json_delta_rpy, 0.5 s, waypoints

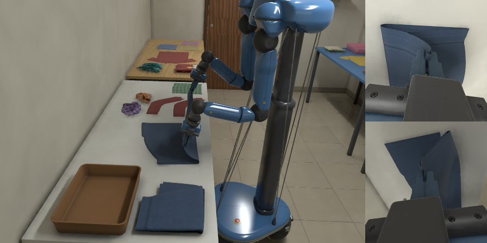R 395 -170 260, 39 0 -92, -92 2 -38, 4. L 434 249 114, 26 0 -97, 97 -2 26, 9. Base. Camera 458 1632 950, 0 -89 -45, -100 0 2

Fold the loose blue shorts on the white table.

{"right": {"position": {"x": -0.9, "y": -0.2, "z": 0.6}, "rotation": {"roll": 0.0, "pitch": -0.1, "yaw": 0.0}, "grip": 0.01}, "left": {"position": {"x": -0.7, "y": 0.2, "z": 0.3}, "rotation": {"roll": 0.1, "pitch": -0.1, "yaw": 0.0}, "grip": 0.05}, "base": {"forward": 61.2, "left": 0.0, "turn_left": 0.0}}
